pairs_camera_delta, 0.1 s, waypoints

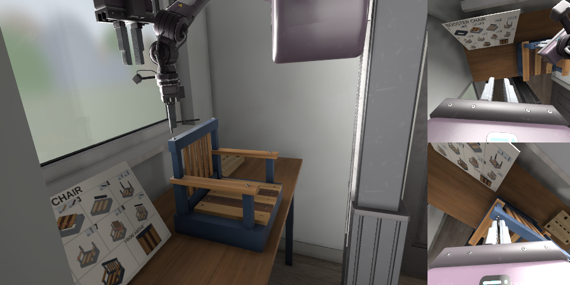R -127 -59 786, 8 96 28, -25 -26 93, 5. L -174 -180 545, 7 95 29, 61 -27 74, 20. Base. Camera 546, -7 -96 -29

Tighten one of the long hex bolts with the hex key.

R: position x=+0 y=+0 z=+1 rotation rx=-0.7 ry=-9.1 rz=-2.8 grip=-1 | L: position x=+0 y=+0 z=+0 | base forward=+1 left=+0 turn_left=+0.0
